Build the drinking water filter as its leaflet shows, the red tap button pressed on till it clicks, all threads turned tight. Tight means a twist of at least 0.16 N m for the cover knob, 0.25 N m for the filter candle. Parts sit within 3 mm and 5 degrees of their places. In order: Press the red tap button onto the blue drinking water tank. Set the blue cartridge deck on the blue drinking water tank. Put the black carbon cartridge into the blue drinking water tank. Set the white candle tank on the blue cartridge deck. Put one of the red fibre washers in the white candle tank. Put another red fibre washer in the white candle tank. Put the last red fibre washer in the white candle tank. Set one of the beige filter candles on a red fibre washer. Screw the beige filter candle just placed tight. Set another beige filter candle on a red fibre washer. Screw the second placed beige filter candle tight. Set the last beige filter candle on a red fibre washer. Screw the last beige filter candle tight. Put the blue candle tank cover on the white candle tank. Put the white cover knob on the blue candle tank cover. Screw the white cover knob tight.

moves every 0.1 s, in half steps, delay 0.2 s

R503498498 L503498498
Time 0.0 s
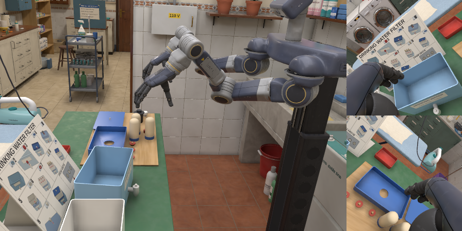C521 R488595601500600500401500488096t515488623i521606624m504606625r487607622l472604602e549586660 L489591510500600500599500512096t515512623i521394624m504394625r487393622l472396602e558588551

hold
L500494493499500503500
L499488487499502506500e490500487
L496478479499502510500e486504481
L495470470499502513500e480504472
L493462462497502514500e476502465
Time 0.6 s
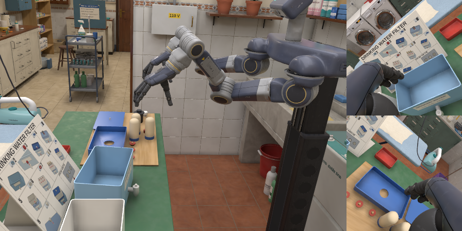C521 R488595601500600500401500488096t515488623i521606624m504606625r487607622l472604602e549586660 L488589509497600499599503511096t515512623i521394624m504394625r487393622l472396602e557588550

L494456457494504518500e475504459
L496448453492506521500e472506451
L498442447489508524500e470510441
L499436446486510523500e469510432
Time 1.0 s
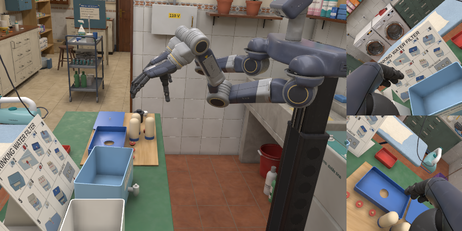C521 R488594601500600500401500488096t515488623i521606624m504606625r487607622l472604602e549586660 L486580500485599496599515508096t515512623i521394624m504394625r487393622l472396602e552589543

L506432445483510525500e473506430
L510432444478512525500e476508423
L515432448473514524500e479508417
L520434452466518521500e483512409
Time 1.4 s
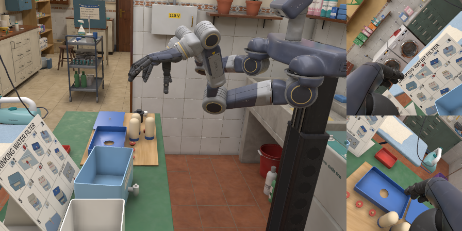C521 R488594601500600500401500488096t515488623i521606624m504606625r487607622l472604602e549586660 L485566489467593485594533497096t515512623i521394624m504394625r487393622l472396602e546590529

L526440458462520519500e490510400
L529450463459520514500e497510393
L531462471454522510500e506512393
L534476479451524505500e517514391
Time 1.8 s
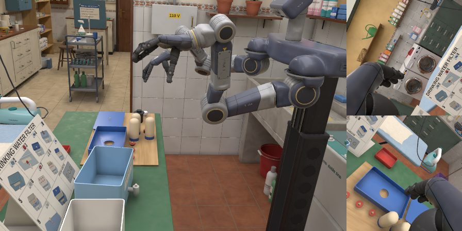C521 R488594601500600500401500488096t515488623i521606624m504606625r487607622l472604602e549586660 L488553479452582469588543477096t515512623i521394624m504394625r487393622l472396602e543592509

L534488483452526499500e525510390
L534496486460524497500e534504392
L531494490476516499500e541496392
L531490493494510501500e548488395
